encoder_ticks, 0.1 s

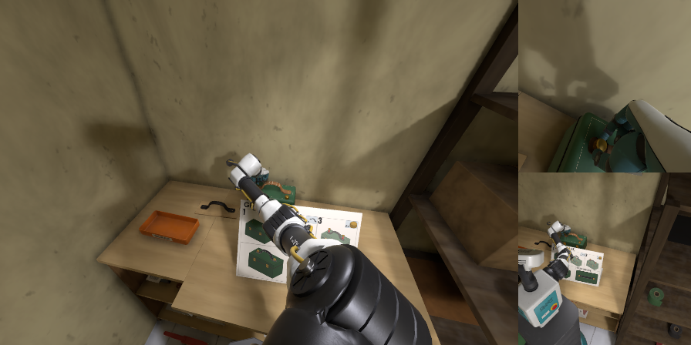R joints 32 37 51 -1 -68 59, 475 -661 945, 0 0 -100, 26 -96 0, 5, tips 16 32 123, 16 61 125, 6 44 70, -10 41 62, -21 40 55. Torso joints 451. Base. Head -54 37. Camera 43 -78 1568, 46 -65 -60, -81 -58 0
2416,2471,2634,2040,1271,2716,5,16,32,123,16,61,125,6,44,70,-10,41,62,-21,40,55,451,0,0,2048,1428,2466

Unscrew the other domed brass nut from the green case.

2325,2544,2730,2264,1372,2434,0,16,43,120,17,49,121,6,44,67,-10,41,59,-20,40,54,451,0,0,2048,1428,2466
